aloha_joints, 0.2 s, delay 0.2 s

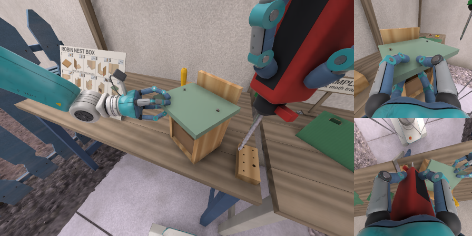R joints 88 37 -67 124 -83 92 -96, 295 -64 1206, -1 1 -100, 93 37 -1, 34, tips 0 -24 122, 22 0 122, 0 23 122, -25 0 122. L joints 57 52 -105 92 -126 -46 -37, 426 105 1046, 28 -96 -1, -68 -21 70, 17, tips 0 18 122, 19 0 122, 0 -13 123, -13 0 122. Torso joints 642. Base. Head 12 42. Camera 158 17 1243, 73 16 -67, 21 -98 0
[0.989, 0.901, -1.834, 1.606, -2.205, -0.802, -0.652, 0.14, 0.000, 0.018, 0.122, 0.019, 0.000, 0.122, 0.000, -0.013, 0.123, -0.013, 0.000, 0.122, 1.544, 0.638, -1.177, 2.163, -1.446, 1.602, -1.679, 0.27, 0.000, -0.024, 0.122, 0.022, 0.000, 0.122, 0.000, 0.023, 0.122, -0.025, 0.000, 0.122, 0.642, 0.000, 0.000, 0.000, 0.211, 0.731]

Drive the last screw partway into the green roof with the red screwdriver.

[0.951, 0.946, -1.811, 1.639, -2.177, -0.804, -0.696, 0.02, 0.000, -0.016, 0.095, -0.027, -0.001, 0.067, 0.000, 0.031, 0.061, 0.030, -0.001, 0.063, 1.594, 0.724, -1.120, 2.198, -1.344, 1.628, -1.388, 0.15, 0.000, 0.015, 0.091, -0.025, -0.001, 0.073, 0.003, -0.025, 0.073, 0.025, -0.001, 0.071, 0.642, 0.000, 0.000, 0.000, 0.212, 0.731]
